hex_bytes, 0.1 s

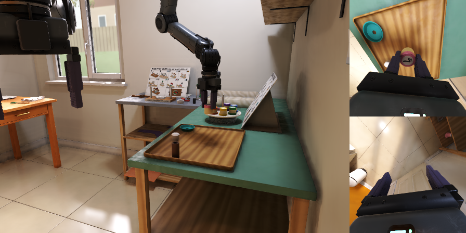R -205 68 340, 0 100 0, 76 0 65, 94. L 148 218 1005, 0 100 0, 70 0 -71, 38. Base. Camera 374, 0 26 97, 100 2 0

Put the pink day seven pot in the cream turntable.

80080080080080080000090D7607CC7FC7FB818FBF800800800
